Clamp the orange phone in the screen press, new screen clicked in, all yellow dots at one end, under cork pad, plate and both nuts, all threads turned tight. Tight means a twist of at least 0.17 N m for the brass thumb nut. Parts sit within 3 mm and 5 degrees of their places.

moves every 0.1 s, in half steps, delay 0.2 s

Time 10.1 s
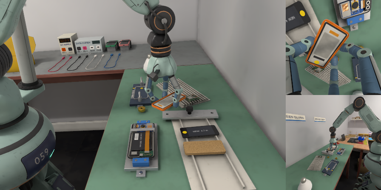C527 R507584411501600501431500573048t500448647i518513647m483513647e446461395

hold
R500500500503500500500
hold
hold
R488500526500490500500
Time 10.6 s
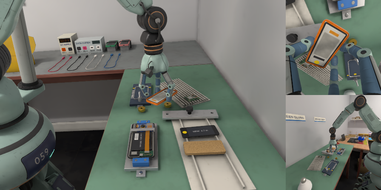C527 R504585418500600502428499569048t500448647i518513647m483513647e445461397

R476500552500478500500
R467500567500470500500
R466500568500466500500
R464502566498466501500
R466502565500466503500
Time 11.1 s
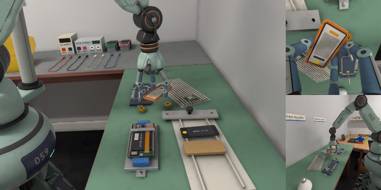C527 R499585429500600502417499556048t500448647i518513647m483513647e443460403

R466502565501464502500
R468502564501464502500
R466504565500464500500
R466508568500464500500
R469518563501470502500
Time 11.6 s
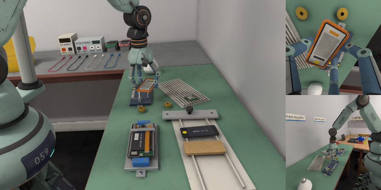C527 R490585447499600501403498525048t500448647i518513647m483513647e441461411

R474528553501478502500
R485538531500488500500
R495542509
R499528498
hold
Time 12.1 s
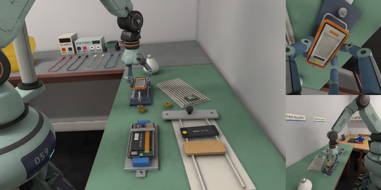C527 R484593460498600500400498504048t500448647i518513647m483513647e444466420

hold
hold
R503508500501498502500
R504518502
R503518500
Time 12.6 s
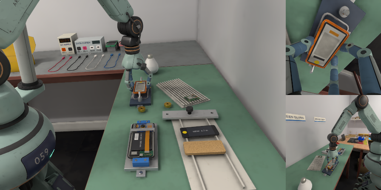C527 R484595460498600500400498504048t500448647i518513647m483513647e445467420

R500512500
R500508500
hold
Ri496494498
Rm504494498
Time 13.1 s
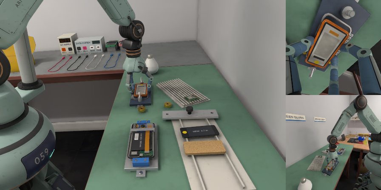C527 R484599460497600501400497504047t500448647i518513647m483513647e446469421

Rt500493500i504502500m496502500
Rt500488499i504502499m496502499
Rt500487499
Rt500492499i504502499m496502499
Rt500502500i505503500m495503500
Rt500506500i507504501m494504501
Rt500506501i508505502m492505502
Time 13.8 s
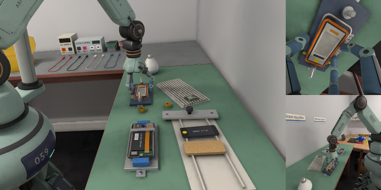C527 R484599460497600501400497504061t500435646i521514645m479514646e446469421

Ri508505502m492505502
Rt500502500i508504501m493503501
Rt500502500i505501500m495501500
Rm497499499
Rt500501500i501499500
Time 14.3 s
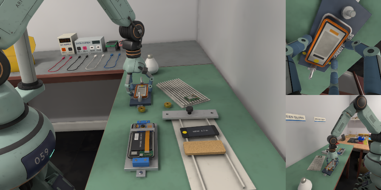C527 R484599460497600501400497504072t500442647i531520647m470520648e446469421

Rt500501500
Ri500499500
R500500500500500497500
R503500500
R501500502500500497500
hold
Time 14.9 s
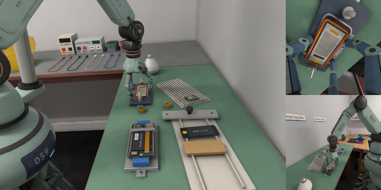C527 R485599460499600501400499504072t500444647i533519647m468519647e446469421

R500500500
hold
Rt500510500i496497500m504498500
Rt500508500i498498501m502498501
Rt500507501i498499501m502498501
Rt500505501i497499501m502498501
